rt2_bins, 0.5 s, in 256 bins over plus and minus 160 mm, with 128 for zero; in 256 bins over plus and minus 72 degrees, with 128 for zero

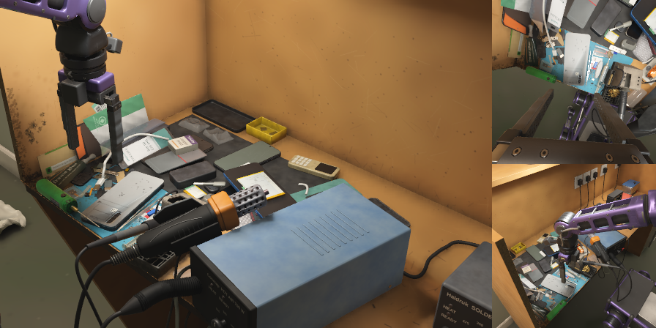R 436 351 931, -1 1 -100, 27 -96 -1, 80. Camera -68 -455 1493, 62 57 -54, 68 -73 1

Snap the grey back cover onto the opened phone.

1 128 128 128 128 128 128 0
